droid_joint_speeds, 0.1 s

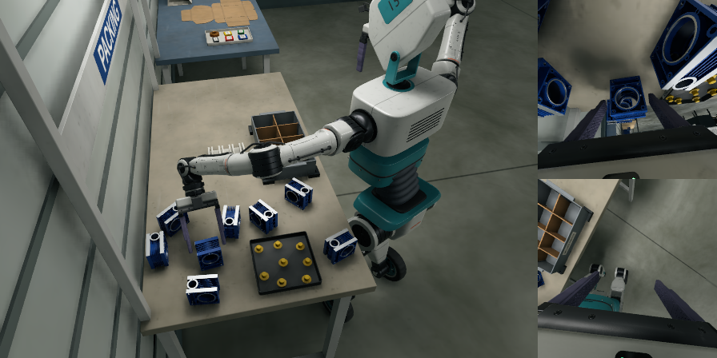R joints 149 41 -110 109 -43 97 -117, 330 -173 329, 0 0 -100, 0 -100 0, 128. L joints 11 100 -42 74 80 -99 141, 121 741 66, -68 22 -70, -31 -95 0, 97. Torso joints 322. Base. Camera -566 973 1038, 59 -41 -70, -58 -81 -1

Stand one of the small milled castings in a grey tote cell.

[0.00, 0.01, 0.00, 0.01, 0.00, 0.00, 0.00, 0.00, -0.03, 0.05, -0.22, 0.00, 0.11, 0.23, 0.00, 0.25, 0.000, 0.000, 0.000, 0.00]
